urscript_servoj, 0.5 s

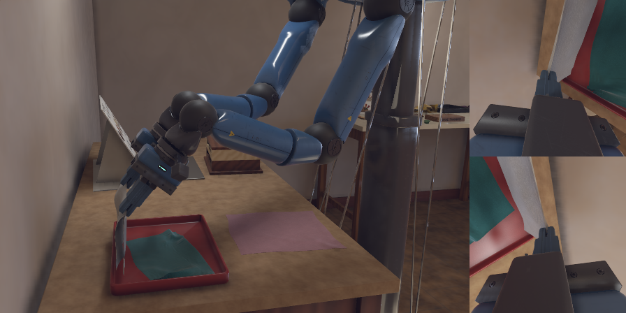R joints -37 41 58 -27 -69 -45, 688 128 150, 64 -5 -76, 76 -6 64, 2. L joints 12 24 87 11 -72 -106, 701 308 150, 64 -4 -77, -76 5 -64, 2. Torso joints 716. Base. Camera 745 1163 460, -29 -93 -24, -96 29 1
servoj([-0.6509, 0.7098, 1.0144, -0.4748, -1.2014, -0.7915]) # right
rq_move(250) # right
servoj([0.2103, 0.4109, 1.5262, 0.1864, -1.2639, -1.8433]) # left
rq_move(250) # left
set_torso([0.716])
set_base([0.000, 0.000, 0.0000])

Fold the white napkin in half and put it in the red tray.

servoj([-0.6676, 0.6684, 1.0421, -0.4871, -1.1974, -0.7684]) # right
rq_move(255) # right
servoj([0.2196, 0.3631, 1.5517, 0.1923, -1.2421, -1.8561]) # left
rq_move(255) # left
set_base([0.000, 0.000, 0.0001])
